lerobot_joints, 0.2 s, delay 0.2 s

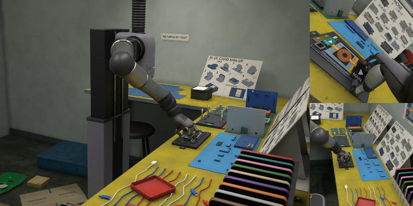R joints 89 65 46 134 9 54 -71, 371 -129 24, 0 16 -99, 100 -1 0, 33, tips 12 8 92, 13 70 93, 5 37 59, -9 34 52. Torso joints 808. Base. Camera 831 -1435 515, -42 88 -24, 90 44 4
{"j1.pos": 88.9, "j2.pos": 64.9, "j3.pos": 45.6, "j4.pos": 134.5, "j5.pos": 9.1, "j6.pos": 53.9, "j7.pos": -71.2, "grip.pos": 40, "thumb_x.pos": 12.4, "thumb_y.pos": 8.1, "thumb_z.pos": 91.9, "index_x.pos": 12.8, "index_y.pos": 70.1, "index_z.pos": 93.1, "middle_x.pos": 5.1, "middle_y.pos": 36.6, "middle_z.pos": 58.7, "ring_x.pos": -8.8, "ring_y.pos": 33.9, "ring_z.pos": 52.4, "t1.pos": 807.6, "forward.pos": 0.0, "left.pos": 0.0, "turn_left.pos": 0.0}

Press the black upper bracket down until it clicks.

{"j1.pos": 91.4, "j2.pos": 60.4, "j3.pos": 45.3, "j4.pos": 135.7, "j5.pos": 14.3, "j6.pos": 63.0, "j7.pos": -74.6, "grip.pos": 28, "thumb_x.pos": 13.2, "thumb_y.pos": 15.5, "thumb_z.pos": 90.4, "index_x.pos": 13.0, "index_y.pos": 62.6, "index_z.pos": 91.2, "middle_x.pos": 5.1, "middle_y.pos": 36.6, "middle_z.pos": 62.7, "ring_x.pos": -8.8, "ring_y.pos": 34.0, "ring_z.pos": 55.6, "t1.pos": 807.6, "forward.pos": 0.0, "left.pos": 0.0, "turn_left.pos": 0.0}
